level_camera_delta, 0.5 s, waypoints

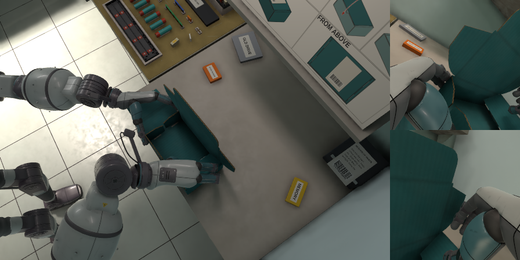R -34 828 179, 44 87 23, 89 -38 -26, 43, tips 21 26 153, 30 90 155, 6 89 154. L -156 893 328, 56 36 -75, -80 1 -59, 119, tips 22 16 151, 30 -135 150, 7 -134 153. Base. Camera 934, -6 94 33, 100 6 0

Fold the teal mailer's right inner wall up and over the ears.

R497519518466462465500t500500500i500499500m500500500 L501502500500500500497t498477504i499512504m500516502 B500500500
